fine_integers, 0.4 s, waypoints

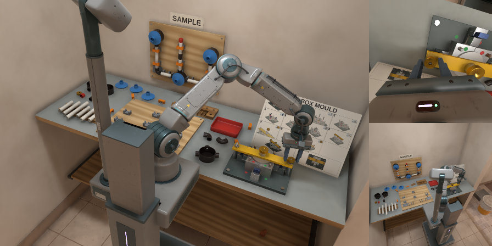R 369 -469 961, -1 -1 -100, -31 95 0, 40. Base. Camera -770 -467 1868, 74 33 -58, 43 -90 4
36899,-46879,96071,4976,-30875,45,4003,0,0,0

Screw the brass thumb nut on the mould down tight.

36924,-46880,96068,17650,-25862,-61,4003,-1,0,0
